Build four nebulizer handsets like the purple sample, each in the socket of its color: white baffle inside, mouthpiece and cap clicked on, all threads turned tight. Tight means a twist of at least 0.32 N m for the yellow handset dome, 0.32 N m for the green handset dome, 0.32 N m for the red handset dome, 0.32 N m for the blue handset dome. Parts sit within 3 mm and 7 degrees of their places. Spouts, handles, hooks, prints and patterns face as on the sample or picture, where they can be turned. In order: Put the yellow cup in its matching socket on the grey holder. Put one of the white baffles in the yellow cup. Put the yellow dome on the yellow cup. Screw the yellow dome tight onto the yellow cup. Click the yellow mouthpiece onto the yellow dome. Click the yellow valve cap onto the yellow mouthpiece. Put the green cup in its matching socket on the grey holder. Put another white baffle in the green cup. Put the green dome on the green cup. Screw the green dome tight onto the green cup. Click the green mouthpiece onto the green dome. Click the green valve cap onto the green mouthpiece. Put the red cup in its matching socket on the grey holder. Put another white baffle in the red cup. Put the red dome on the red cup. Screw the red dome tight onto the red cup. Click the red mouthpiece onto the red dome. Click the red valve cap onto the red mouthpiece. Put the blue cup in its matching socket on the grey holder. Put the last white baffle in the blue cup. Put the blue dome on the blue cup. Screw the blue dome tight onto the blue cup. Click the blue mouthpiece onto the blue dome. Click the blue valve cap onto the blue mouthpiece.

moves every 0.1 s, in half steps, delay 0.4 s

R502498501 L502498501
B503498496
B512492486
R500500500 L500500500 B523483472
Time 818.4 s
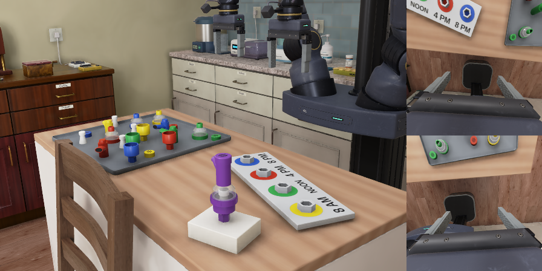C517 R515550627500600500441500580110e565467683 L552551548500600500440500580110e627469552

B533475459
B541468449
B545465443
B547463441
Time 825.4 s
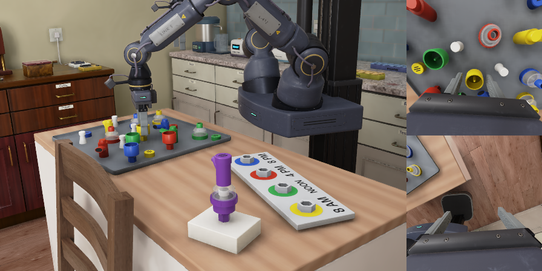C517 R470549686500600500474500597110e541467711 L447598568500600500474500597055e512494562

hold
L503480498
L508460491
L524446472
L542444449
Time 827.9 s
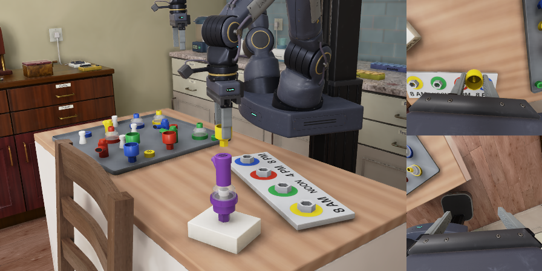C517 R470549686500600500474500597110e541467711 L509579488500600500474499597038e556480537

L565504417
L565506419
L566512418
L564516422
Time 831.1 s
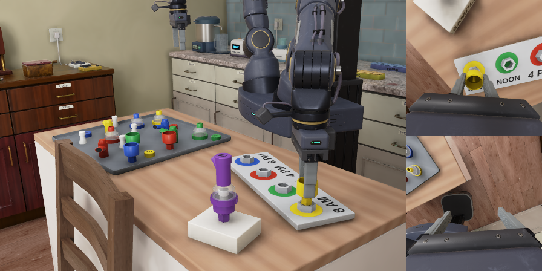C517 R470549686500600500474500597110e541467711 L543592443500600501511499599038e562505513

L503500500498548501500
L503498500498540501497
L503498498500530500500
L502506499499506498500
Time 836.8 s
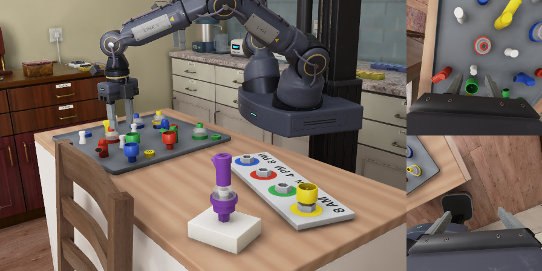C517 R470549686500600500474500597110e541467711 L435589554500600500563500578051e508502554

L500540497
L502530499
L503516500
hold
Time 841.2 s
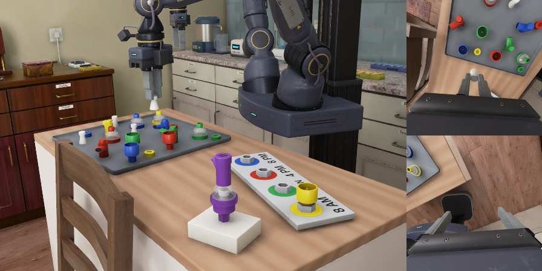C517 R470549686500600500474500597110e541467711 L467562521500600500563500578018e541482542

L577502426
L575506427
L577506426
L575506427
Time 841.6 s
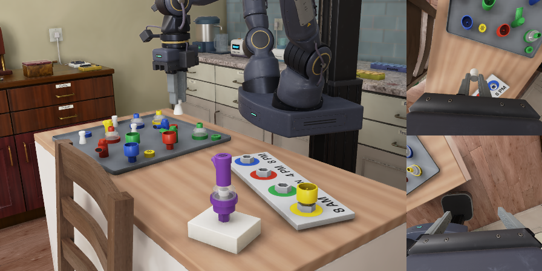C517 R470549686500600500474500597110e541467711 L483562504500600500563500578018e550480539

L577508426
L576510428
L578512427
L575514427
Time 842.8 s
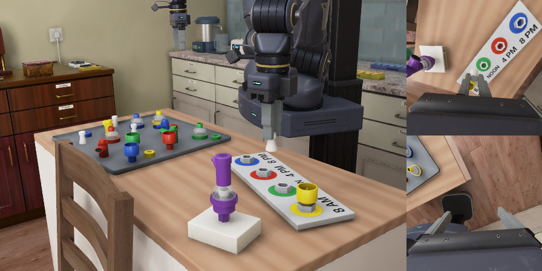C517 R470549686500600500474500597110e541467711 L533571455500600501563499578018e563492522

L510520493
hold
L501500502
hold
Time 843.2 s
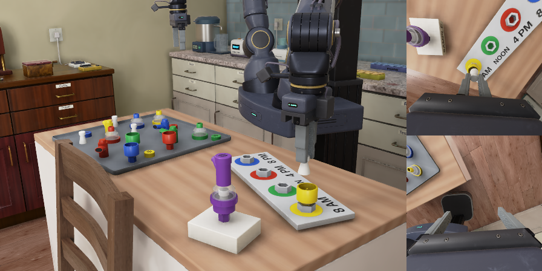C517 R470549686500600500474500597110e541467711 L544578444500600501563499578018e564500516

hold
hold
hold
L501496504
hold
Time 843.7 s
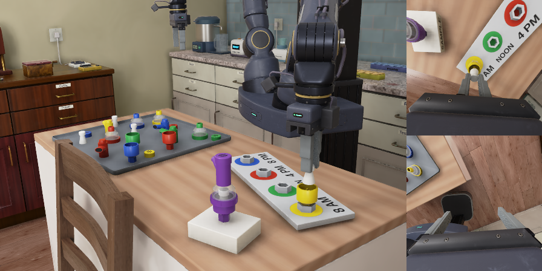C517 R470549686500600500474500597110e541467711 L544580443500600500563500578018e564501515

L501496504
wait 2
L500512503
L498528504
L500532503
L501526502
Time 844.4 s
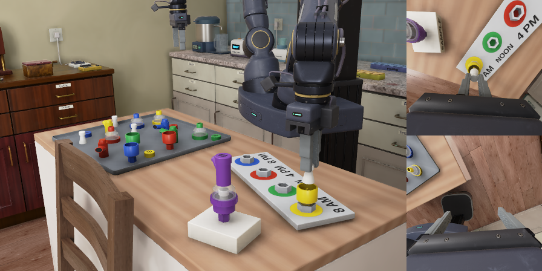C517 R470549686500600500474500597110e541467711 L544580443500600500563500578018e564500516

L502520503
L502514503
L501506502
hold
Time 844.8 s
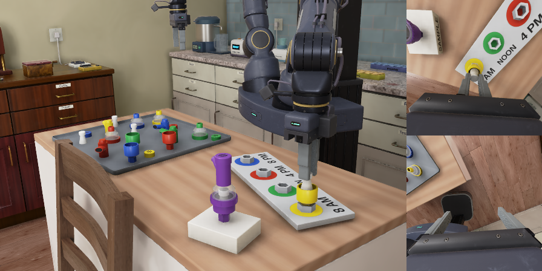C517 R470549686500600500474500597110e541467711 L544586443500600500563500578018e564502514

hold
L501500502500500500512
hold
hold
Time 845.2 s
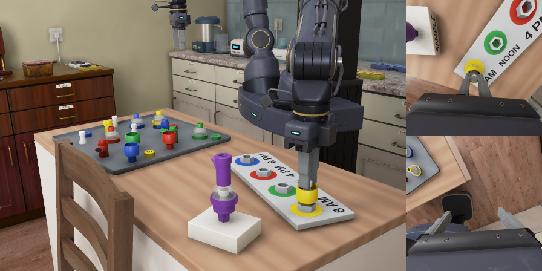C517 R470549686500600500474500597110e541467711 L544589443500600500563500578018e564503514

hold
hold
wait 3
L501478504500500500532
L497458510
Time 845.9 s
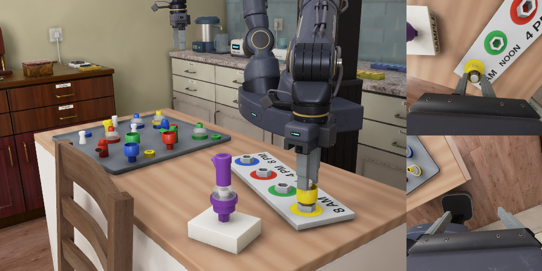C517 R470549686500600500474500597110e541467711 L544589443500600500563500578030e564503514

L489438528
L477430550
L467438569
L459454583500498500500
L454468592
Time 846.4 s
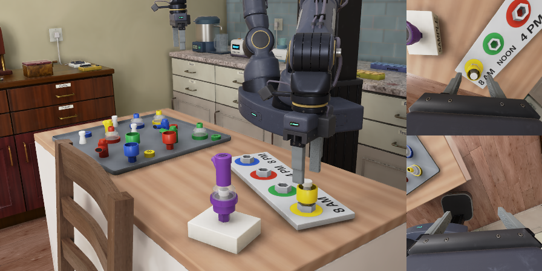C517 R470549686500600500474500597110e541467711 L542581446500600500563500578062e564498517

L455478593500498500500
L453484597
L453488597501498502500
L452492596501496502500
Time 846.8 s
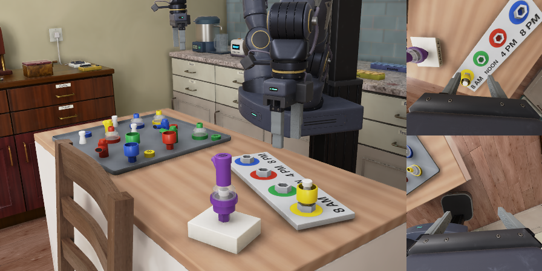C517 R470549686500600500474500597110e541467711 L533571463500600500562500579062e565484529

L455494593
L451496599
L453500595500498500500
L453502595
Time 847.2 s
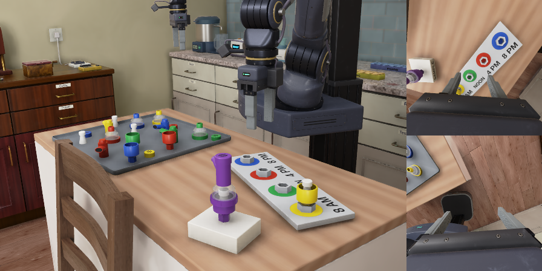C517 R470549686500600500474500597110e541467711 L523568483500600500560500580062e566476540

L452502596503498500500
L452502593502496499500
L452504593500496500500
L455506593
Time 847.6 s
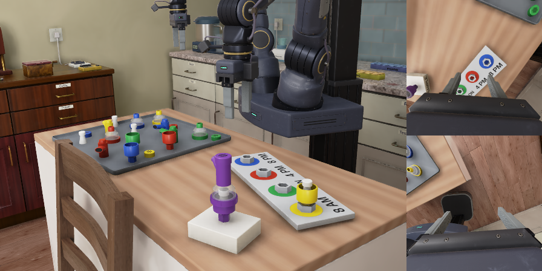C517 R470549686500600500474500597110e541467711 L512569505500600500559500581062e567472546

L453506595501498502500
L455506593e475506496
L454508596500498500500
L455508593500496500500
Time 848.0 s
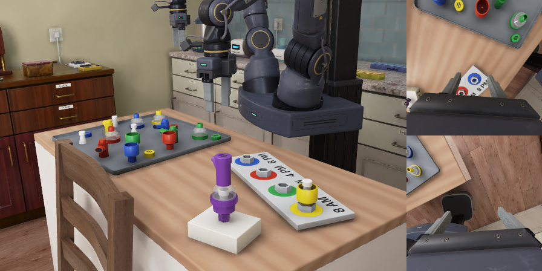C517 R470549686500600500474500597110e541467711 L501570526500600500557500582062e565472548

L452508593
L452510596501498502500
L453510595
L454510592501498502500
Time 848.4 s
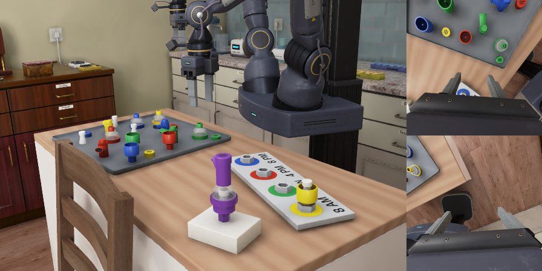C517 R470549686500600500474500597110e541467711 L490572546500600499556500583062e557473548

L453512595
L453514595502498499500
L453516595502496499500
L455516591
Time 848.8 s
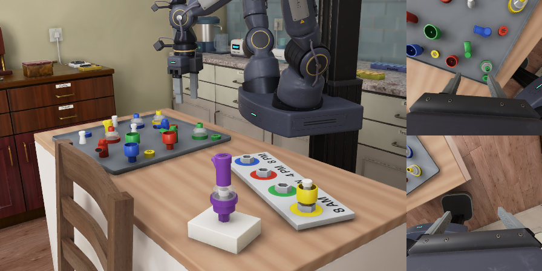C517 R470549686500600500474500597110e541467711 L479574567500600500554500584062e545475551

L454518592500498503500
L454522592
L456524588501498502500
L461530579
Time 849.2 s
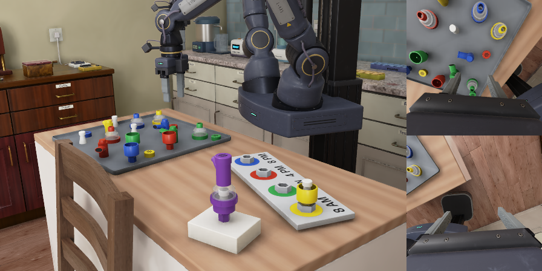C517 R470549686500600500474500597110e541467711 L467578590501600500552500585062e529480558

L469532565
L479532543
L491526522
L498516507
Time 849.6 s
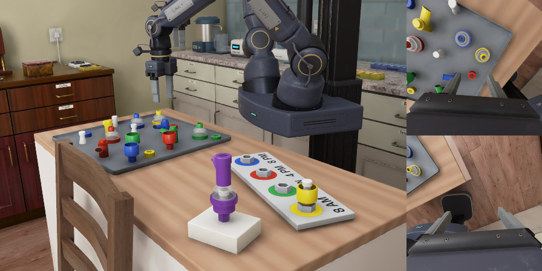C517 R470549687500600500474500597110e541467711 L458584607500600500551500586062e516487570

L500504500500500500500
hold
hold
hold
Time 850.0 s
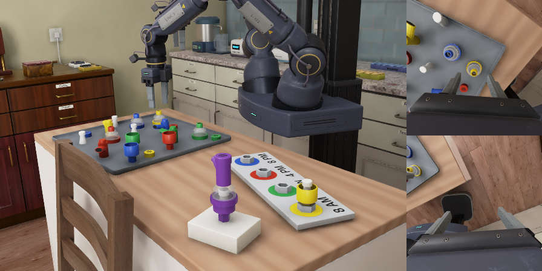C517 R470549687500600500474500597110e541467711 L455589613500600500551500586062e511491574

hold
L503498498
L505500496
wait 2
L502498499
hold
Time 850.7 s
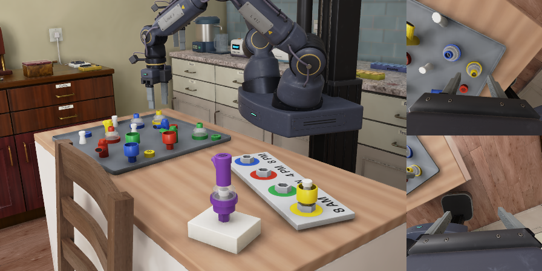C517 R470549687500600500474500597110e541467711 L455589613500600500551500586062e511491574

L502510499
L500532500
L500548500
L500554500
L503548500
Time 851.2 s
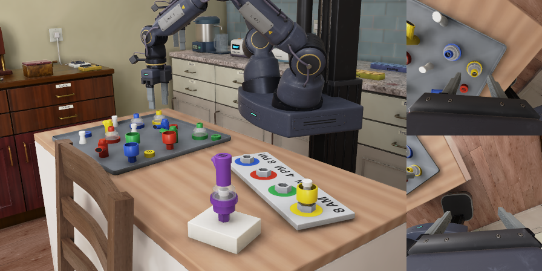C517 R470549687500600500474500597110e541467711 L455590613500600500551500586062e510491574

L503532500
L502518499
hold
hold
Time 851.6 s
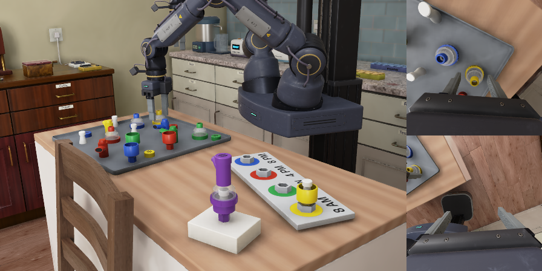C517 R470549687500600500474500597110e541467711 L455601613500600500551500586062e506496576

L502498499
hold
L502498499500500500481
hold
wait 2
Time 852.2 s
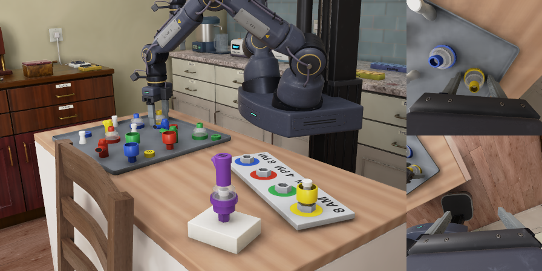C517 R470549687500600500474500597110e541467711 L455604613500600500551500586062e505497576

hold
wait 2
L502500499501500502495
hold
L502500499500500500500
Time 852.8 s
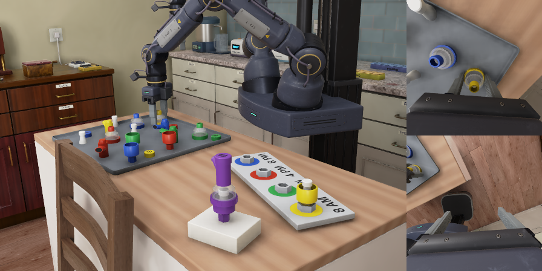C517 R470549687500600500474500597110e541467711 L455604613500600500551500586047e505497576

hold
hold
L505480496500498500500
L510460487500494500500e518480481
L521446462501486502500
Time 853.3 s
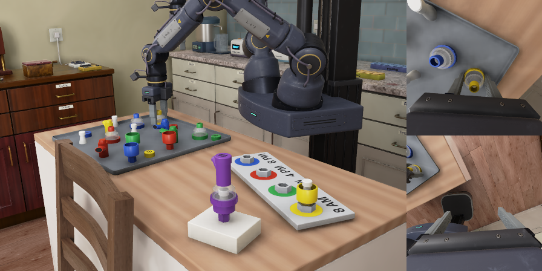C517 R470549687500600500474500597110e541467711 L455604613500600500551500586047e505497576

L535444434500478500500
L545450417500466500500
L550460410500454500500
L551470405500444497500
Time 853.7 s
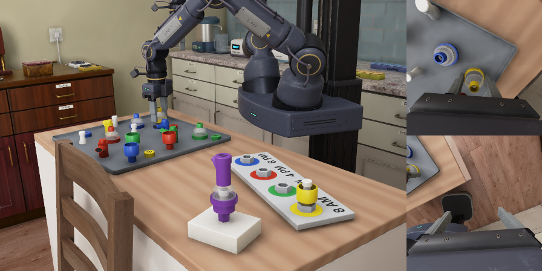C517 R470550687500600500474500597110e541467711 L456598611500600500548500588047e510492572

L551476405500434497500
L553478403500426500500
L553480403500422500500
L553482403500422500500
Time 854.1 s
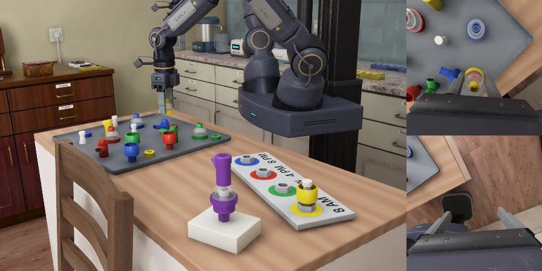C517 R470549686500600500474500597110e541467711 L466588593499600500521500598047e524482563

L552484402499420498500
L553486403499420498500
L552488406500424500500
L553486403500422500500
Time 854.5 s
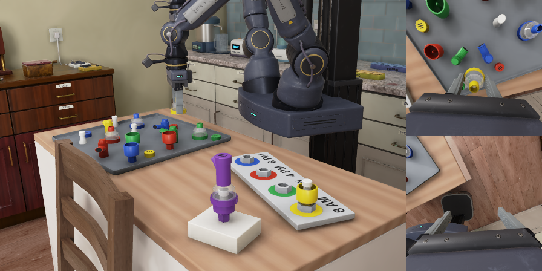C517 R470549686500600500474500597110e541467711 L477584571500600501464499593047e538475557

L553486401500420500500
L553488401499420498500
L553490403499422498500
L551490405500422500500
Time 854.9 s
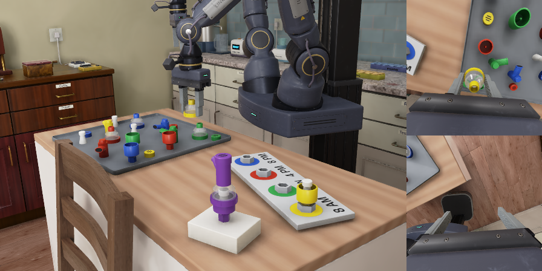C517 R470549686500600500474500597110e541467711 L488581550500600501417499556047e550472554

L552490402500420500500
L554490402500420500500
L554492402499420498500
L551492405499424498500
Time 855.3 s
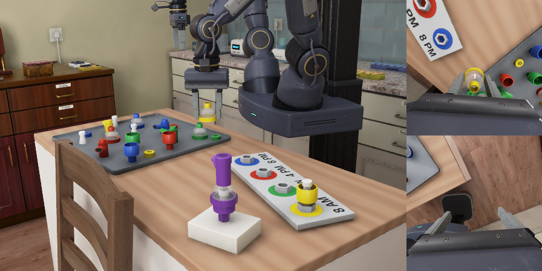C517 R470549686500600500474500597110e541467711 L499579528500600500400500499047e556471552

L553492403500422500500
L554494402498420501500
L553494403497422500500
L553496403499422498500
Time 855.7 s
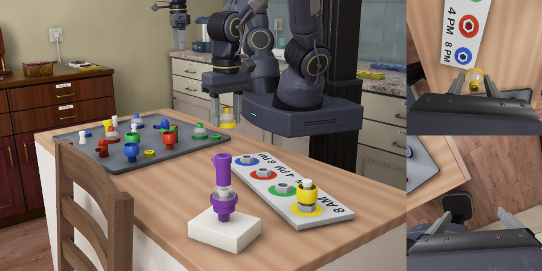C517 R470549686500600500474500597110e541467711 L511577506500600501419501441047e556472549

L554498402500420500500
L551500405498424501500e481538452
L551500405498428501500
L552504406500436500500
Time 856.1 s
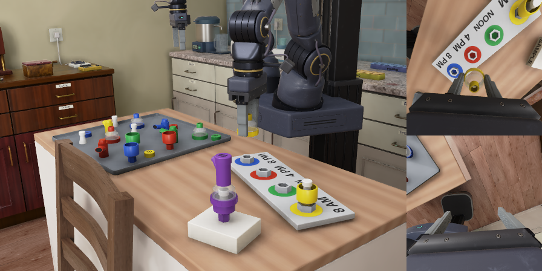C517 R470549686500600500474500597110e541467711 L522576484500600500468500405047e551477543

L551508407500444500500
L548514414499454498500
L541522427497466500500
L525524454498480501500
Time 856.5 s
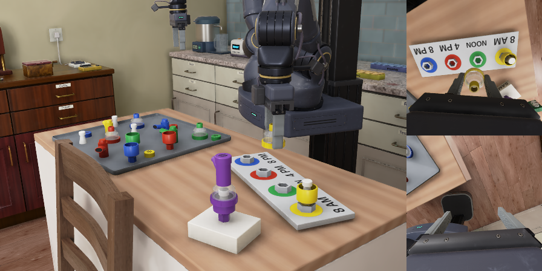C517 R470549686500600500474500597110e541467711 L534576463500600501525501403047e547488531

L513524478498488501500
L506514491
hold
hold
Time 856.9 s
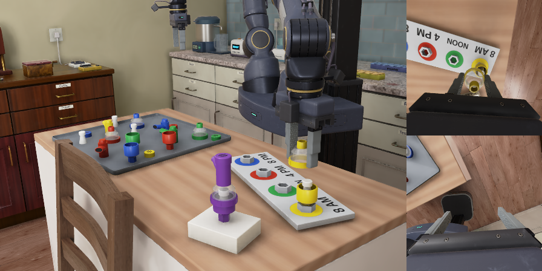C517 R470549686500600500474500597110e541467711 L543581445500600501554500416047e547501519

hold
hold
hold
L499496506
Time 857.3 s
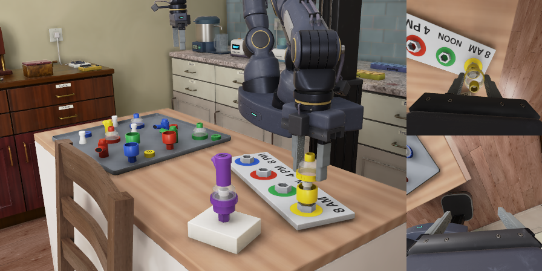C517 R470549686500600500474500597110e541467711 L544583443500600500557500418047e547503518

hold
L501496504
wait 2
L501516504
L502532506
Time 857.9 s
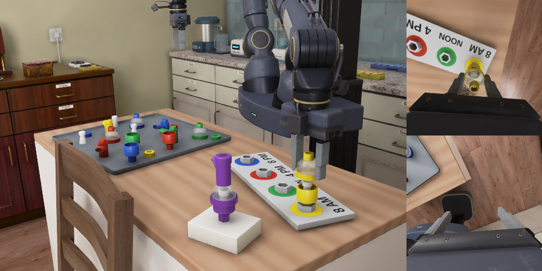C517 R470549686500600500474500597110e541467711 L544583443500600500557500418047e547502519

L501532504
L500522503
L501518502
L502514503
L501508504
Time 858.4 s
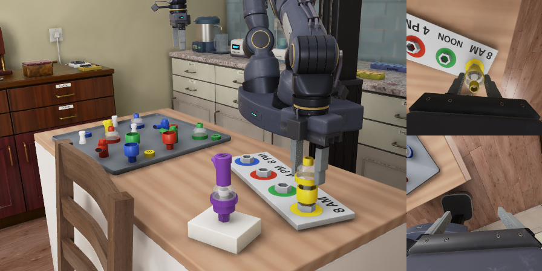C517 R470549686500600500474500597110e541467711 L544588444500600500557500418047e547504518

hold
hold
L500508503502528499507
L501508504502562499500
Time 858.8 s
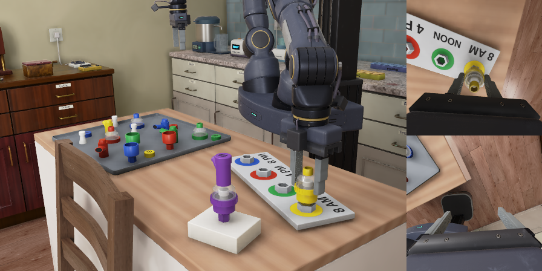C517 R470549686500600500474500597110e541467711 L544591444500600499557500418047e546505517

L502508503500588500500
L502506503501600502500
L502506503503608500500
L501506504502608499500
